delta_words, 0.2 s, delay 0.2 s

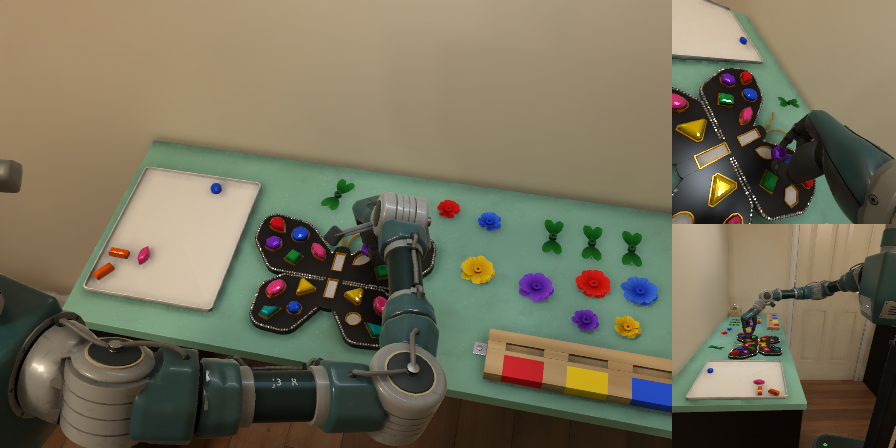R 13 1130 917, 0 100 4, -30 -4 95, 11, tips 15 29 125, 15 64 125, 7 45 63, -10 43 56, -22 42 51. Base. Camera 1967, -3 76 65, 100 4 0

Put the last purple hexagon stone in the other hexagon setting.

R right 68 down 9 near 14 cw 15 close 11t501512497i502488497m500500501r500499500l501500500 B500500500
